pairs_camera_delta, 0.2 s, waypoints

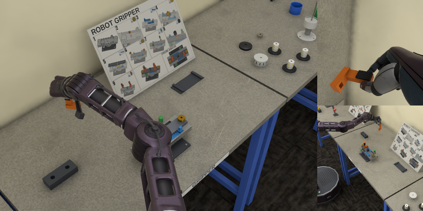R -290 -36 1271, 10 7 99, -99 -11 11, 7, tips 13 26 105, 13 54 105, 6 38 52, -8 34 48, -18 35 43. Base. Camera 1046, 0 -72 -70

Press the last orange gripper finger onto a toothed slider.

position x=+41 y=-19 z=-22 rotation rx=-0.1 ry=+3.2 rz=+3.1 grip=-7 thumb thumb_x=+1 thumb_y=+14 thumb_z=-4 index index_x=+2 index_y=-13 index_z=-4 middle middle_x=+0 middle_y=+0 middle_z=+0 ring ring_x=+0 ring_y=+0 ring_z=+0 little little_x=+0 little_y=+0 little_z=+0 | base forward=+0 left=+0 turn_left=+0.0
